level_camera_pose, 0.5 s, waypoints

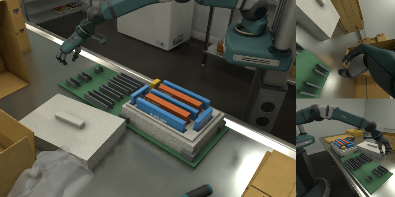R -329 586 1045, -26 91 32, -77 0 -64, 25, tips 15 27 124, 21 67 125, 4 67 125. Base. Camera 745, 1 60 80, 100 -2 0
R418647511474591532423500436025t500500500i500500500m500500500 B500500500

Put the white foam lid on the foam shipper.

Ri499500500m500501500 B533504652
